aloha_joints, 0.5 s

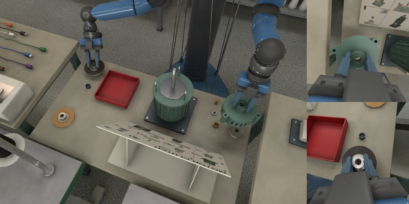R joints 75 -4 86 40 -81 -92, 302 -498 57, 63 12 -77, 18 -98 0, 31. L joints -7 2 113 2 -100 -5, 485 162 198, 25 -6 -97, -22 -98 0, 39. Torso joints 730. Base. Camera 938 -45 914, -49 -13 -86, -20 98 -3
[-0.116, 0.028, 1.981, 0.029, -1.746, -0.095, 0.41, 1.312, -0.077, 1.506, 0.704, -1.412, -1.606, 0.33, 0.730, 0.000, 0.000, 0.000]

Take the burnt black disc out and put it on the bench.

[-0.115, 0.027, 1.984, 0.029, -1.748, -0.095, 0.30, 1.314, -0.055, 1.394, 0.716, -1.344, -1.667, 0.00, 0.730, 0.000, 0.000, 0.000]
